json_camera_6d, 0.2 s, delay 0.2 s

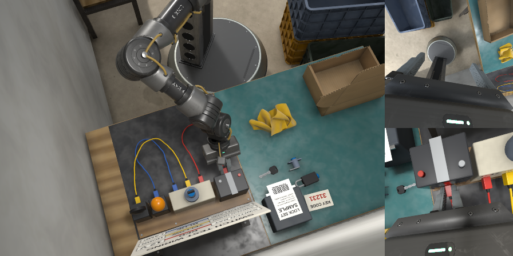R 109 141 1262, 19 74 64, -95 30 -7, 14. L 444 -553 1159, 4 33 94, -34 89 -30, 110. Base. Camera 1301, -4 -33 -94
{"right": {"position": [0.109, 0.141, 1.262], "rotation": [0.242, 0.595, -0.767, -0.951, 0.303, -0.066], "gripper": 0.014}, "left": {"position": [0.444, -0.553, 1.159], "rotation": [0.941, 0.304, -0.149, -0.336, 0.894, -0.297], "gripper": 0.110}, "base": [0.000, 0.000, 0.000]}

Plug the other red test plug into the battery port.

{"right": {"position": [0.109, 0.139, 1.262], "rotation": [0.242, 0.595, -0.766, -0.951, 0.303, -0.065], "gripper": 0.032}, "left": {"position": [0.444, -0.554, 1.159], "rotation": [0.941, 0.304, -0.150, -0.336, 0.894, -0.298], "gripper": 0.110}, "base": [0.000, 0.000, 0.000]}
